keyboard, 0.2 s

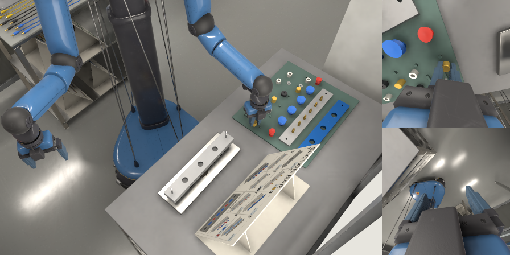R -500 974 516, 0 100 0, -96 0 -27, 94. L 211 1174 777, 0 100 0, -96 0 -27, 18. Base. Camera 1207, -3 84 54, 100 4 0

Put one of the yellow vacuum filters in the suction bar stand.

L> r14 s1 x8
